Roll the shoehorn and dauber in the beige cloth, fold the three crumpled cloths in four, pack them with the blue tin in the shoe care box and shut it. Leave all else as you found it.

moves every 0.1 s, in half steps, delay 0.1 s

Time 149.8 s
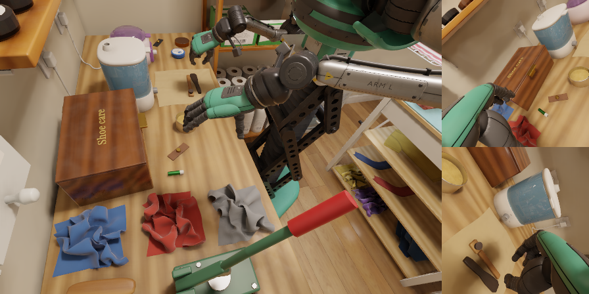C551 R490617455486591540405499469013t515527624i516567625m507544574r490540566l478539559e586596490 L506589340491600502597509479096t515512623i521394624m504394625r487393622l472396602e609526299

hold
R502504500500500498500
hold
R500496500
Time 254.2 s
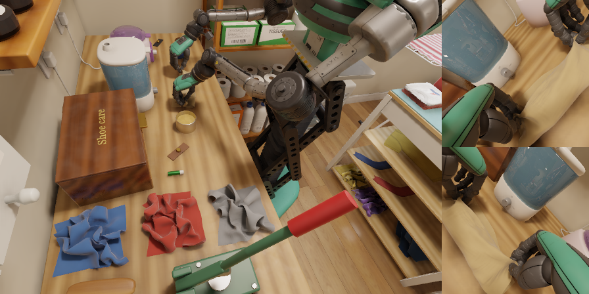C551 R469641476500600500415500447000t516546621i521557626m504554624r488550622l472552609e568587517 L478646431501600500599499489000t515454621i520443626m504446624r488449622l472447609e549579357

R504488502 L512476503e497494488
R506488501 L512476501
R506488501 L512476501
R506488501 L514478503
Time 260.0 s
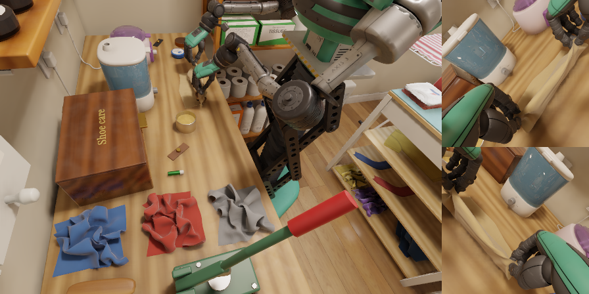C551 R485634482502600501415502447000t516546621i521557626m504554624r488550622l472552609e583581524 L498635434503600499599497489000t514454621i520443626m504446624r488449622l472447609e553581352

R523514506503500494500 L523512506499500490500
R521512506503500494500 L521512506499500490500
R515508505 L515508505
hold
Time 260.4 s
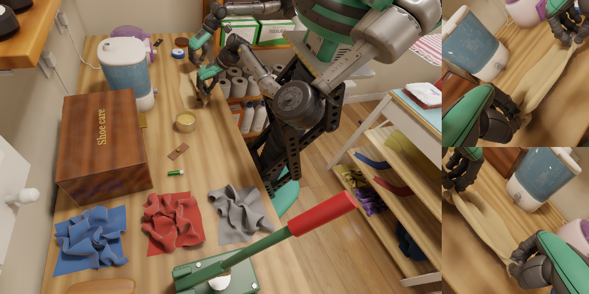C551 R489637484506600503415507447000t516546621i521557626m504554624r488550622l472552609e585580524 L503637436510599499599490489000t515454621i520443626m504446624r488449622l472447609e554582353

hold
hold
hold
hold
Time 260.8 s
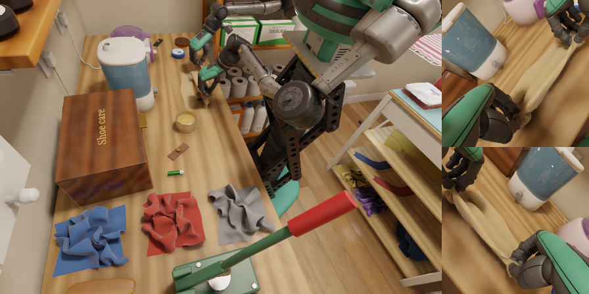C551 R490637484506600503415507447000t516546621i521557626m504554624r488550622l472552609e585580525 L503637436510599499599490489000t515454621i520443626m504446624r488449622l472447609e554582353

L500500498
hold
L500500498
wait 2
R506508503502500498500 L508508501500500496500
R515516505 L518516502499500492500
R519522506502500496500 L523520506499500490500
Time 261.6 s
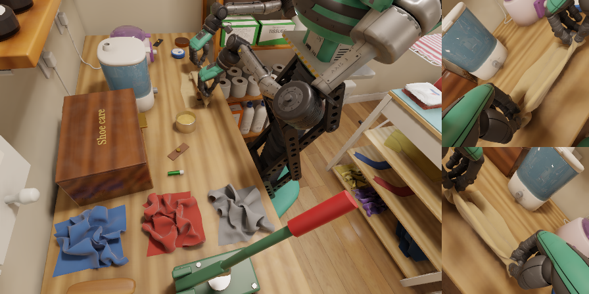C551 R490638484507600504415508447000t516546621i521557626m504554624r488550622l472552609e585580525 L504638436512599499599488489000t515454621i520443626m504446624r488449622l472447609e555582354

R517520508502500496500 L523520506499500490500
R513518507 L518518504
R511516505502500500500m500493497 L514518503
R511514505 L512516501
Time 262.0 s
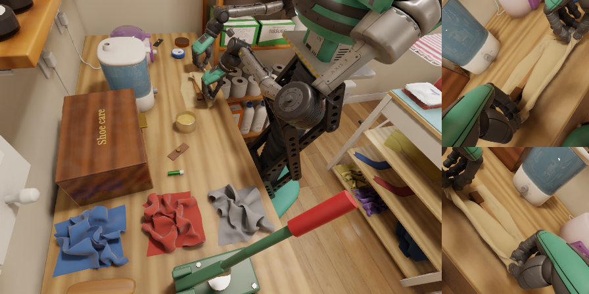C551 R494642485509599505416510447000t516546621i521557626m504554624r488550622l472552609e587579524 L508642437517598498598483489000t515454621i520443626m504446624r488449622l472447609e556583355

R511514505 L512516501
R509514505t502519491i499482493 L510514501
R509512505t502518491i499483493m501494497 L510514501t503483492e500500500
R504508504t501509496i500490496m501499499r499505500l499505501 Lt502492496i500510496m500500499r499495501l499495501
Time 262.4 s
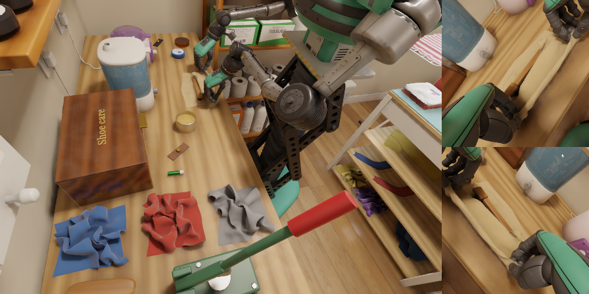C551 R495645486509599505416510447000t516546621i521557626m504554625r488550622l472552609e589579524 L510645437517598498598483489000t515454621i520443626m504446624r488449622l472447609e557584355

R502504502t500490501i500503498m500510500r499515501l499512501 L504504500t501510502i501496499m500490501r499486501l499489501
Rt499477503i500513500m500516501r500519500l500519500 Lt500522503i501487499m500485501r500481501l500481500
Rt499475503i499514499m500516500r501513500 Lt500525504i501485500m500485501r501487499
Rm500509501r501509499l501509499 Lt500517502i500489501r501491499
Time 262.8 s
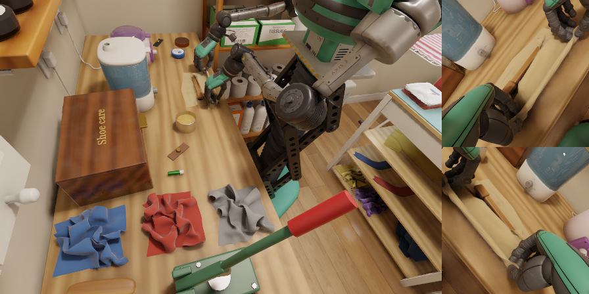C551 R496646487509599506415510448017t516533623i521565625m504566625r487565622l471566610e589579524 L511647437517598498598483489017t515467623i521435625m504434625r487434623l471433610e557584355

Rt500493500i500504500m500503500l501505500 Lt500507501r500496499l501496500
R500498500t500499500 Lt500501500m500499500
Li500501500
hold
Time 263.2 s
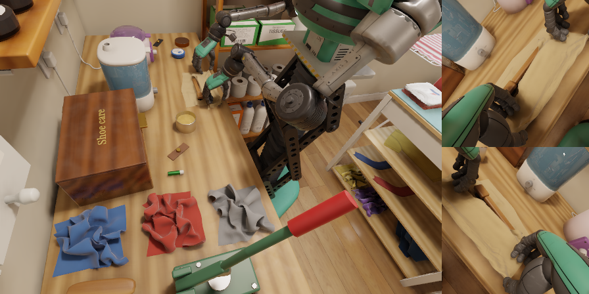C551 R496646487509599505415510447034t515522624i521572625m504571625r488572621l473574610e589579524 L511646437517599498598483489034t515478624i521429626m504428625r488428622l473426609e557584355

R502500500
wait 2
L502500500
R500496500 L502496500
R494480501 L498480496
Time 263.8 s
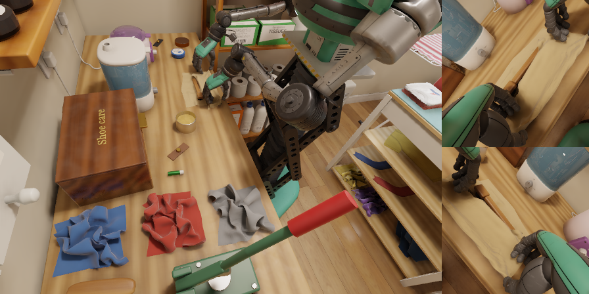C551 R496645487509599505415510447034t515522624i521572625m504571625r488572621l473574610e589579524 L511646437517599498598483489034t515478624i521429626m504428625r488428622l473426609e557584355

R488464501 L493462493
R482452502 L489452489
R480452502 L489452487
R474458500498500502500 L482458484501500506500
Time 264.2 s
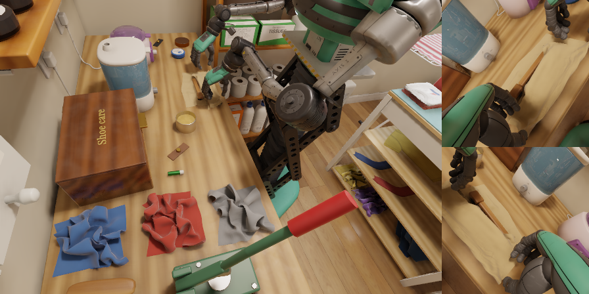C551 R493637487508599505416510447034t515522624i521572625m504571625r488572621l473574610e587578526 L509638435517599498598483489034t515478624i521429626m504428625r488428622l473426609e556582352

R466464499497500506500 L478466482501502512500
R464470499495500509500 L474470480502504516500
R464470497493500509500 L474470478502504516500
R464472499495500509500 L474470478502504516500
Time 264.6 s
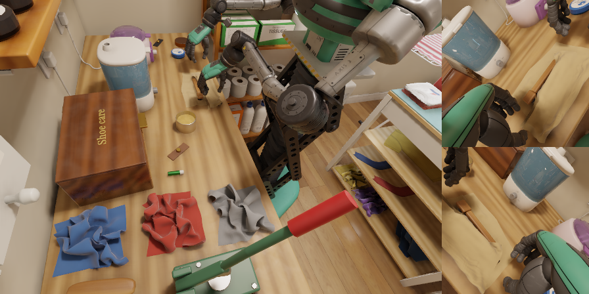C551 R486631487504600502415504447034t515522624i521572625m504571625r488572621l473574610e583578527 L504631432508600499599492487034t515478624i521429626m504428625r488428622l473426609e555580348

R464472499495500509500 L476474478502502516500e497484472
R476482500 L485482487501502510500
hold
hold
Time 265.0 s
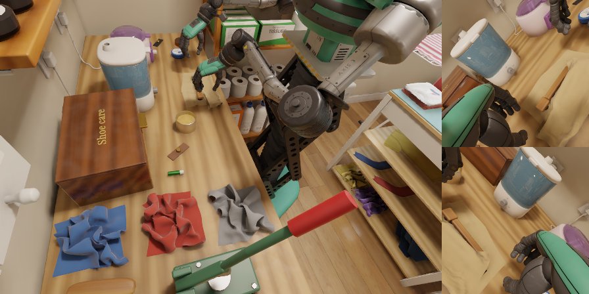C551 R481627486500600500415500447034t515522624i521572625m504571625r488572621l473574610e580578527 L501628429500600500599500485034t515478624i521429626m504428625r488428622l473426609e555578344

R502500500
hold
hold
Re503508490
Re509524469
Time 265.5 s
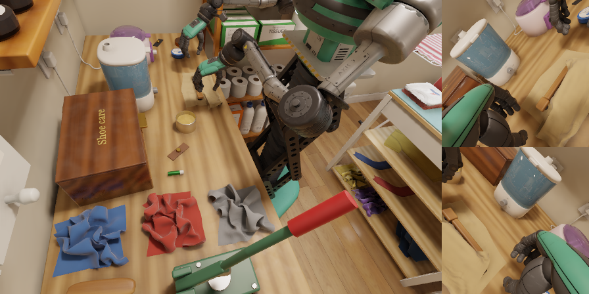C551 R481627486500600500415500447034t515522624i521572625m504571625r488572621l473574610e580579527 L501628429500600499599500486034t515478624i521429626m504428625r488428622l473426609e555578344

Re511540449
R500500498e512546435
Re507544429
R500498498e505540427
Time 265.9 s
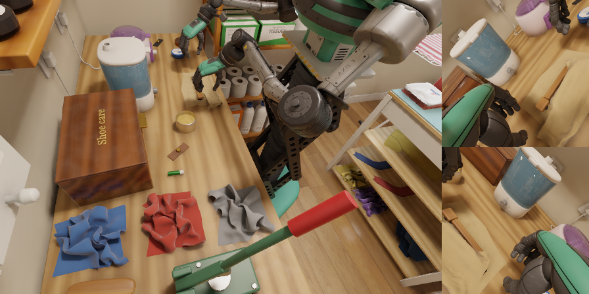C551 R481627486500600500415500447034t515522624i521572625m504571625r488572621l473574610e582587515 L501628429500600499599499486034t515478624i521429626m504428625r488428622l473426609e555578344

Re501534430
Re499522450
hold
hold
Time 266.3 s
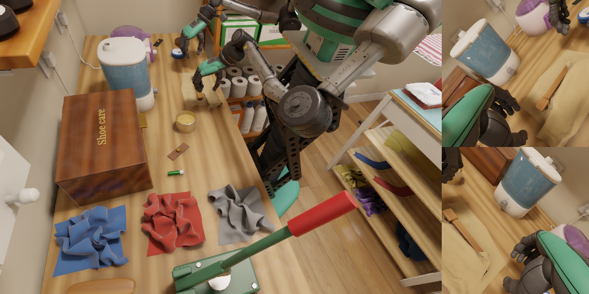C551 R481627486500600500415500447034t515522624i521572625m504571625r488572621l473574610e583592505 L501628429500600500599499486034t515478624i521429626m504428625r488428622l473426609e555578344

hold
R503512486500504500500 L504512502500494500500
R505524471500508500500 L508526503500490500500
R507532463500510500500 L510534503500488500500
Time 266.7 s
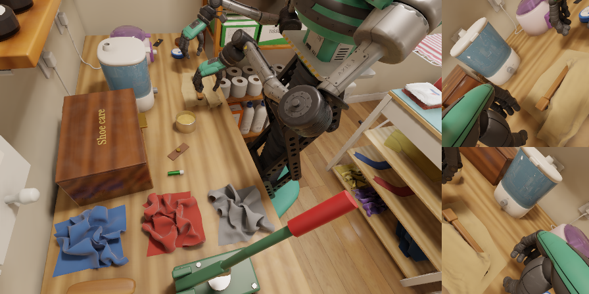C551 R482629484500600500414500449034t515522624i521572625m504571625r488572621l473574610e584592503 L502630429501600500599499489034t515478624i521429626m504428625r488428622l473426609e556579345

R507532463500510500500e513504485 L510532503500488502500
R507532463500510500500e512500497 L511532505500486502500
R505532467500508500500e512500495 L511534505500486500500
R504528480500506500500 L506530503
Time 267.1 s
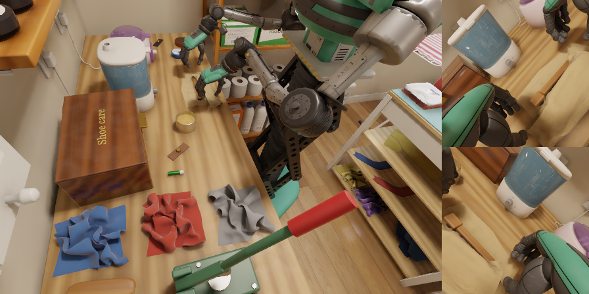C551 R483636477500600500411500455034t515522624i521572625m504571625r488572621l473574610e586593501 L504637430500600500600500498034t515478624i521429626m504428625r488428622l473426609e558583349

R501526492 L502528500
R502524498 L500528498
R500522500 L500528498
R500520500 L500528500
